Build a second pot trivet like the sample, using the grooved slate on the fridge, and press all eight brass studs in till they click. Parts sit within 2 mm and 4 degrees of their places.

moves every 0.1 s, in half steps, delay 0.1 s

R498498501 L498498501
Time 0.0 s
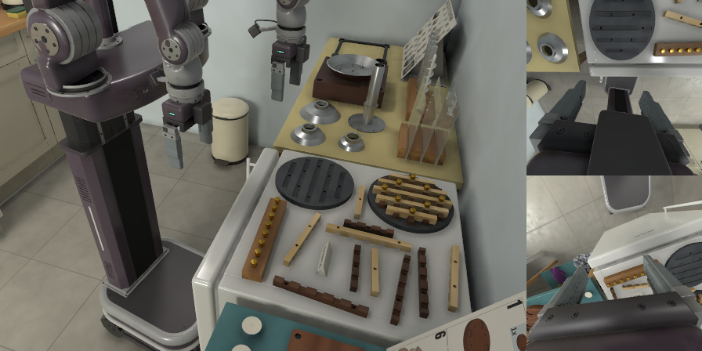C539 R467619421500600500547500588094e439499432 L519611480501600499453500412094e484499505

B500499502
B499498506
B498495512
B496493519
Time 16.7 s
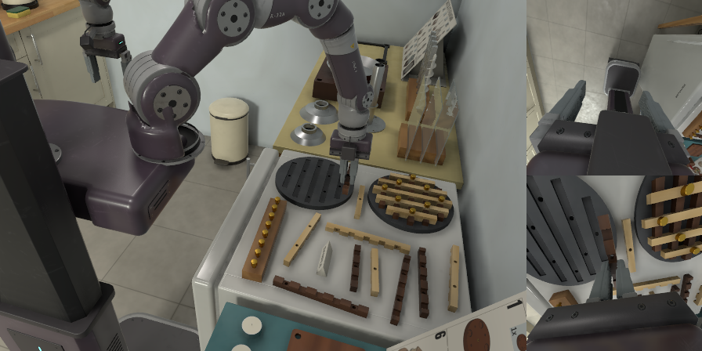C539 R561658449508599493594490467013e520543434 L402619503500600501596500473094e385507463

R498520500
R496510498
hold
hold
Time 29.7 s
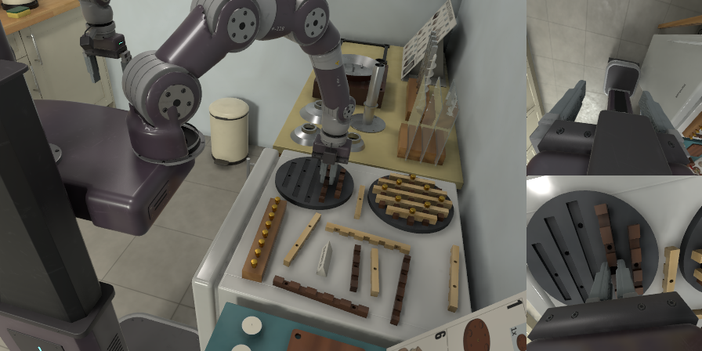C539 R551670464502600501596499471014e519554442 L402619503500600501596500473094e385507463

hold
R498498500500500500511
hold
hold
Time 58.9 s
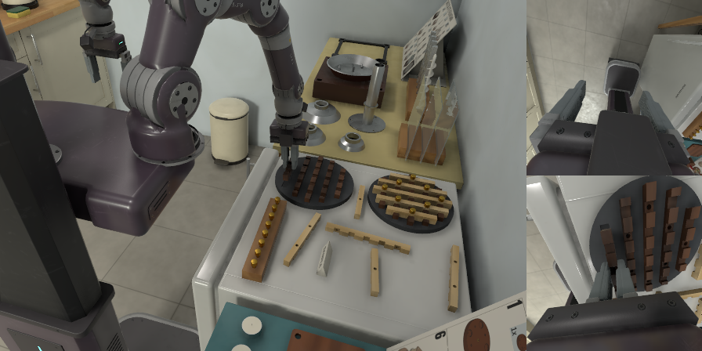C539 R526663471510599494595489472014e496547445 L402619503500600501596500473094e385507463

hold
hold
R498506500
R498514500500502500500e498520500 Le500498502
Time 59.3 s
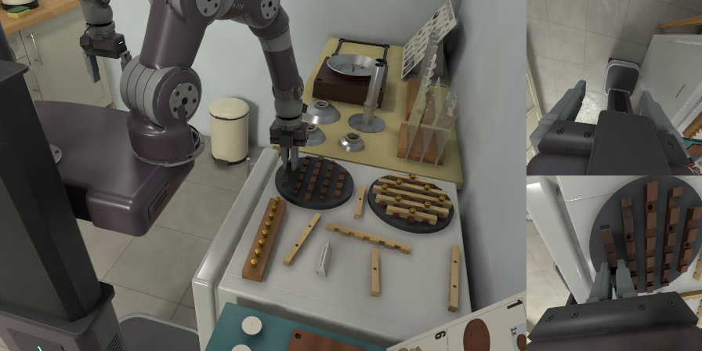C539 R525664471510599495595489472014e496548446 L402619503500600501596500473094e385507463

R498518500e496526498 Le502498502
R496518498e496524498 Le502498502
R496514500e496520500 Le500500504
R496508500e496512502
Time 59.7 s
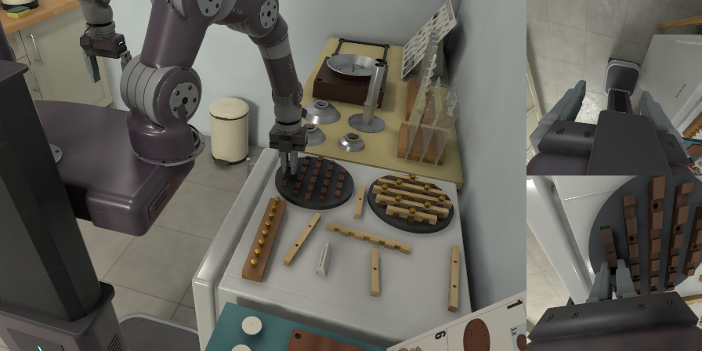C539 R525668471510599494595489471014e496552445 L402619503500600501596500473094e385507463

R496504500e498506504
R496500500500500500500e498502504
R496500500500500504500e504502500
R498500502501500506500e508502499
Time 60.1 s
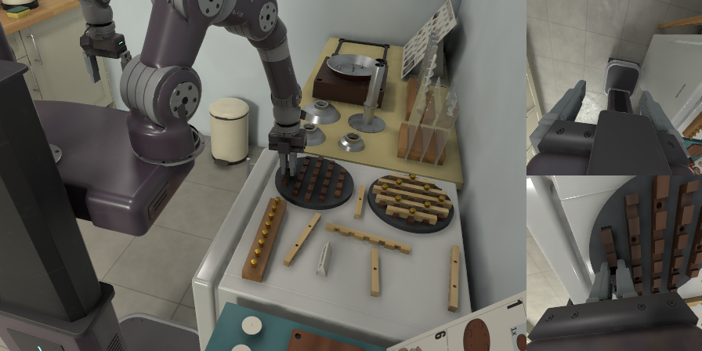C539 R525669471510599494595489471014e495554445 L402619503500600501596500473094e385507463

R498500502503500506500
R500500504503500506500
R499500506504500504500
R499500506504500504500
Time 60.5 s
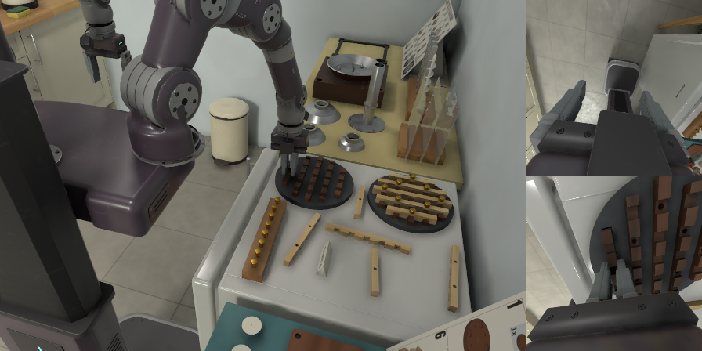C539 R525669472505600495595494471014e497554445 L402619503500600501596500473094e385507463

R498500502506500505500
R498502500506500503500
R498502500506500501500
R498500500504500502500
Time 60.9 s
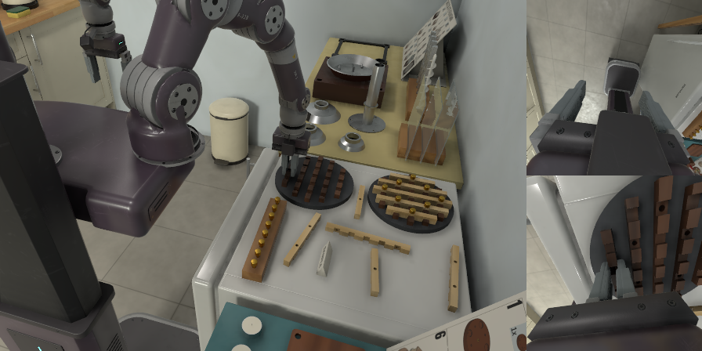C539 R525670472502600499596498471014e499554445 L402619503500600501596500473094e385507463

R498500500
hold
hold
R498498500
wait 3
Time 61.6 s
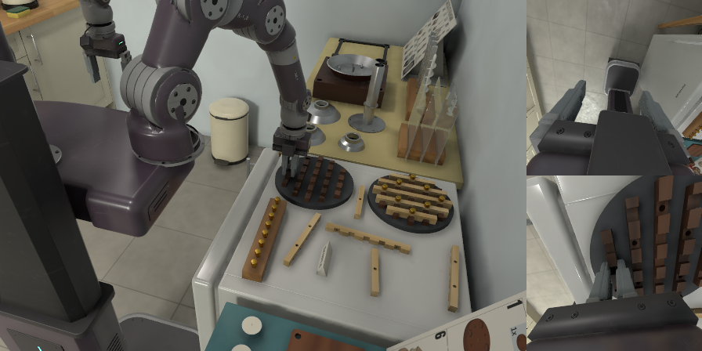C539 R525670472501600500596499471014e499554444 L402619503500600501596500473094e385507463

R498498500500500500510
hold
hold
hold
R498494498
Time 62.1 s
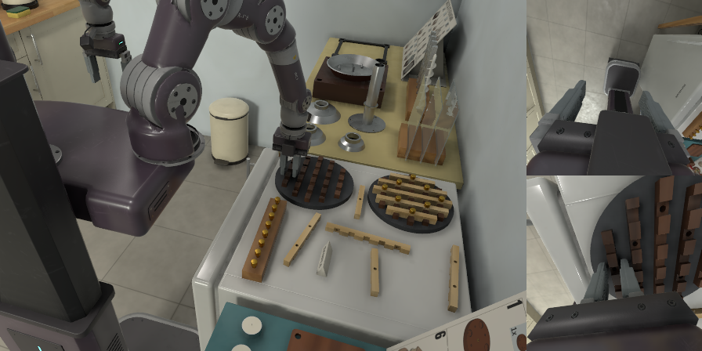C539 R525670473501600500596499471024e499555444 L402619503500600501596500473094e385507463

R498484498
R503472494
R515460490
R532460479
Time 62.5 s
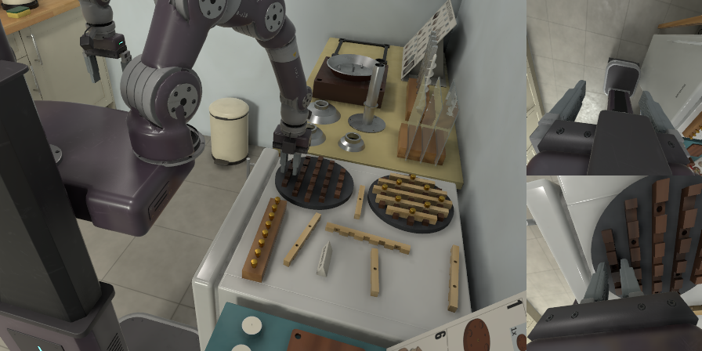C539 R525668472501600500596499471024e499552443 L402619503500600501596500473094e385507463

R556468466
R576482452
R588492445
R593498442
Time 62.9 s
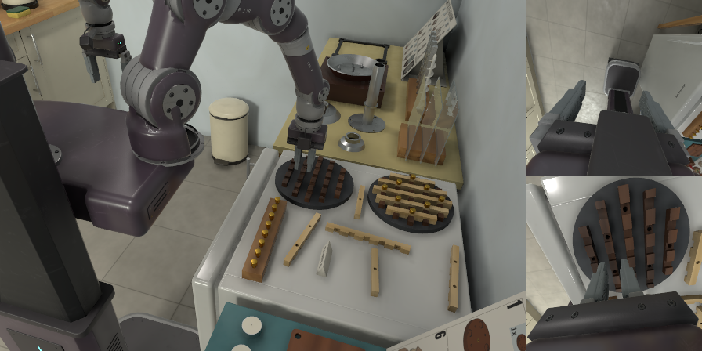C539 R536661466501600500596499470024e504549438 L402619503500600501596500473094e385507463

R595498442500502500500
R593500442
R591504444
R580510450
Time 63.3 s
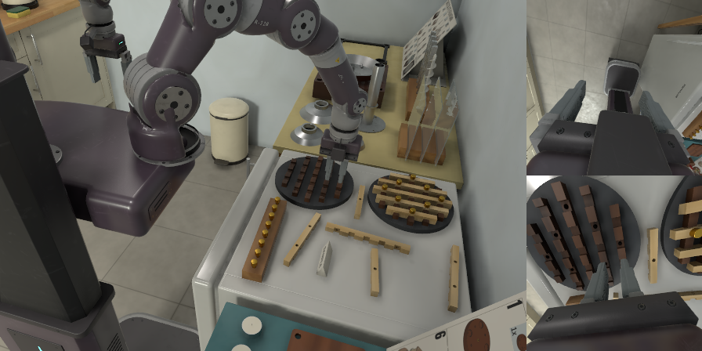C539 R556661454500600501595501470024e515553431 L402619503500600501596500473094e385507463

R560520462
R539526474
R517526488498500498500
R505520494
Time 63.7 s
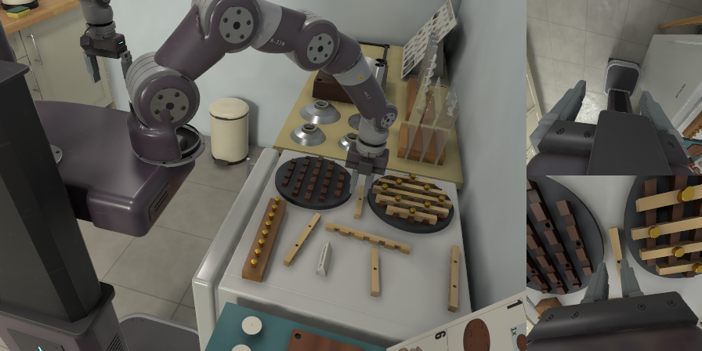C539 R569664447499600500595501469024e522560427 L402619503500600501596500473094e385507463

hold
hold
hold
R498502500
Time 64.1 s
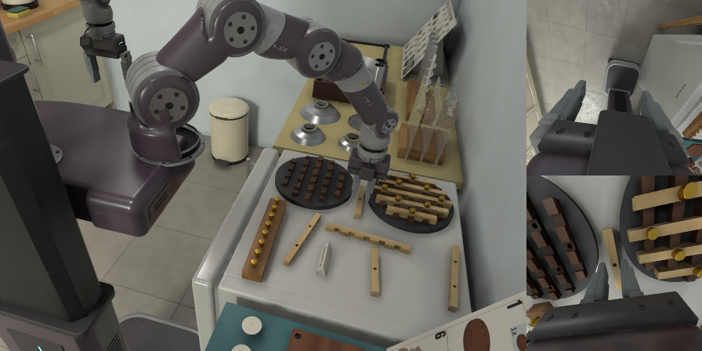C539 R570668446500600500595500469024e523563427 L402619503500600501596500473094e385507463

R498506498500498500500
R498512498
R498514498502498500500
R498512498
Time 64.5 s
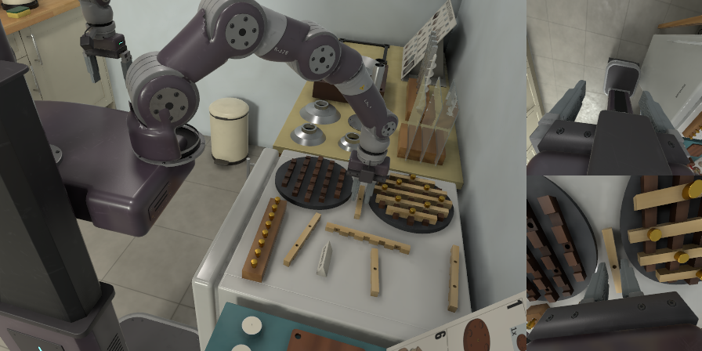C539 R571669445500600499596500470024e524564427 L402619503500600501596500473094e385507463

R498506498
R498502498
hold
hold
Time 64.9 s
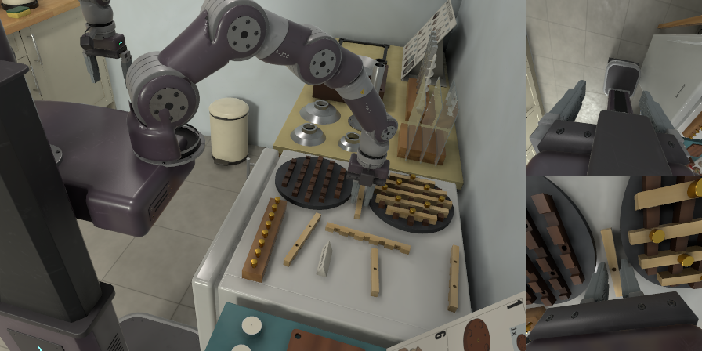C539 R571672445500600500596500471024e524566427 L402619503500600501596500473094e385507463

R498496500500500500476
hold
hold
hold
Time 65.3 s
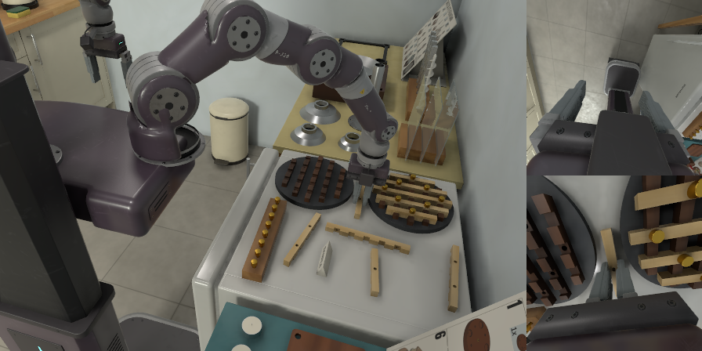C539 R571672445500600500596500471013e524566427 L402619503500600501596500473094e385507463

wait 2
R498486498
R498472498
R496454500500498500500
R492442499500496500500
R488444501498488500500
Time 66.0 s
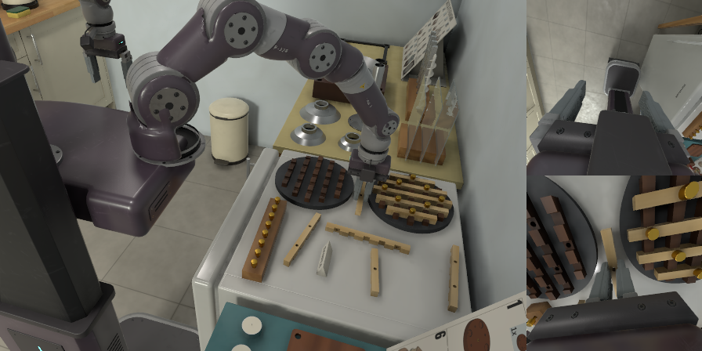C539 R571668445500600500596500471013e523562426 L402619503500600501596500473094e385507463

R482458500498480500500
R476476501498470502500
R474490501498466502500
R470498503498464502500e485494504
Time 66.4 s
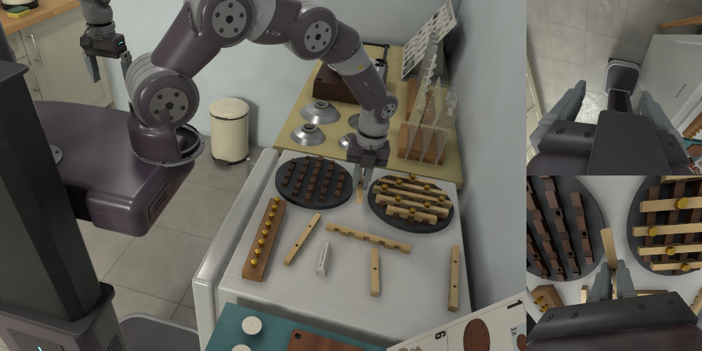C539 R568658446500600499599500485013e520554426 L402619503500600501596500473094e385507463

R470498503498462502500e485494504
R468496502498462502500e485492504
R470496501498462502500e485490506
R470498501498462502500e487494505
